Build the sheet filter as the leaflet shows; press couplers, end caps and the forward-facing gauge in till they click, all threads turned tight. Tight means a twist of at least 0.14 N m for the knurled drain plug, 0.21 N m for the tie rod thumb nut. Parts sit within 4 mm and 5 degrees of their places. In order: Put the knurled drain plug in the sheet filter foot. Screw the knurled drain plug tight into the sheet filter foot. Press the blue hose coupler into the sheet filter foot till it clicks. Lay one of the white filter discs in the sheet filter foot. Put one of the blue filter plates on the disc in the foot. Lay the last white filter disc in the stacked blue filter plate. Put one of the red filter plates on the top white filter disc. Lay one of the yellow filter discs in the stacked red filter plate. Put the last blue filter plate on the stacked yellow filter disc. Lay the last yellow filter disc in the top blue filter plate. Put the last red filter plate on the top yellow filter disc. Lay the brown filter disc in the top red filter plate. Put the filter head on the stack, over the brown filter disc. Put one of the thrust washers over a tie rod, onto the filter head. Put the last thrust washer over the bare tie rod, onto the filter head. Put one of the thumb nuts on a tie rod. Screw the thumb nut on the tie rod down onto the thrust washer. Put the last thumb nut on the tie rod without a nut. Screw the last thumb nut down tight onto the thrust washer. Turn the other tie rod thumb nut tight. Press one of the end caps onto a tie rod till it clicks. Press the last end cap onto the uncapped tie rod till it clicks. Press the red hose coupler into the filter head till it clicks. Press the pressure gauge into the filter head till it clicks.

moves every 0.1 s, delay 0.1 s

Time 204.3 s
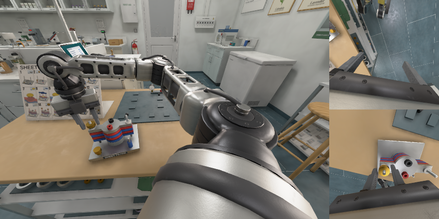C536 R427577323500600500579500561037e494534346 L388517221500600500452500412110e408495160 E438536

R500500500499445500500
R500500500500445500500
R500500500500445500500e501497500
R500500500500445500500
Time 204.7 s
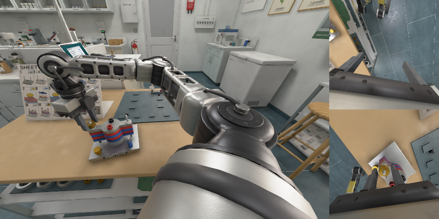C536 R427577323501600500510500599037e494535346 L388517220500600500452500412110e408495160 E438536

R500500500500446500500
R500500500500446500500
R500500500499445500500
R500500500499445500500
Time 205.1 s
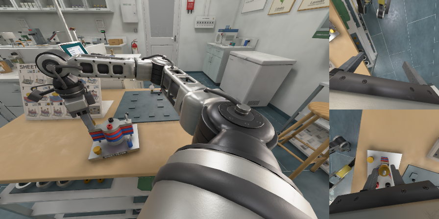C536 R427576323501600500435500576037e494534346 L388516220500600500452500412110e408494160 E438536

R500500500500445500500
R500500500500445500500
R500500500500445500500
R500500500500446500500e500499500
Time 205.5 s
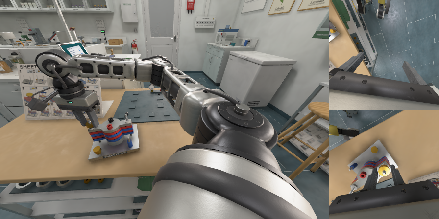C536 R427576323501600500400501505037e494535346 L388516221500600500452500412110e408494160 E438536

R500500500499446500500
R500500500499445500500
R500500500500445500500
R500500500500445500500
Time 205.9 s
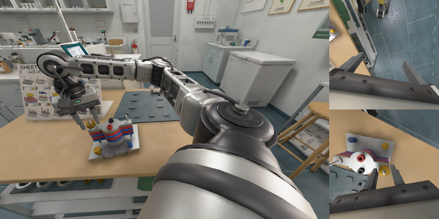C536 R427577323501600500428500431037e494536346 L388517221500600500452500412110e408495160 E438536

R500500500500445500500
R500500500500449500500
R500500500500468500500
Re500498500
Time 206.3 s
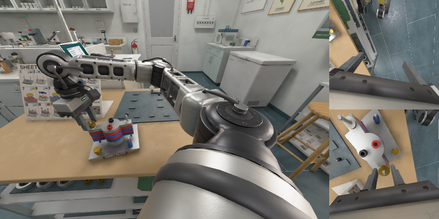C536 R427577323500600500499500400037e494536346 L388517220500600500452500412110e408495160 E438536

hold
R500500500500500500500
hold
hold
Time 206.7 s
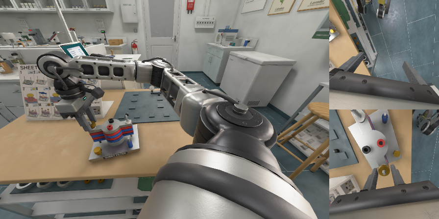C536 R427577323500600500509500400037e494536346 L388517221500600500452500412110e408495159 E438536

R500500500500523500463
R500500500500545500500
R500500500500554500500
R500500500500555500500
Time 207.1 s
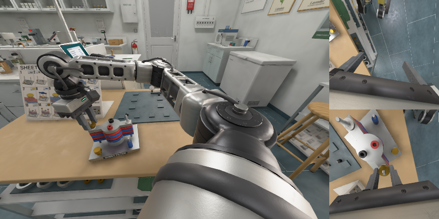C536 R427577323501600500477500403029e494536346 L388517221500600500452500412110e408495159 E438536

R500500500500555500500e501496500
R500500500500555500500
R500500500500555500500
R500500500501555500500
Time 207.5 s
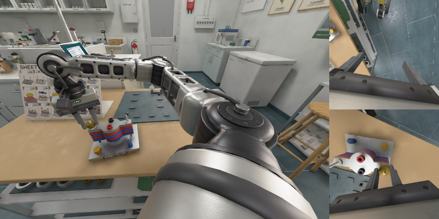C536 R427577323500600500414500450029e494535346 L388517220500600500452500412110e408495160 E438536

R500500500501555500500
R500500500500554500500
R500500500500554500500
R500500500500555500500
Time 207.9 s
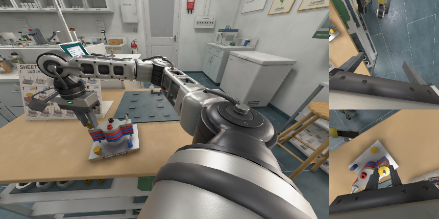C536 R427577323500600500404500528029e494535346 L388517221500600500452500412110e408495160 E438536

R500500500500555500500e500497500
R499500500500555500500
R499500500500555500500
R499500500500555500500
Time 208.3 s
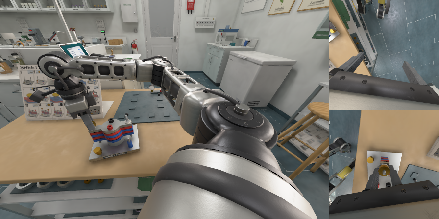C536 R427578323500600500454500589029e494535346 L388517221500600500452500412110e408495159 E438536

R500500500500555500500
R500500500500555500500
R499500500500555499500e501496500
R499500500500555499500
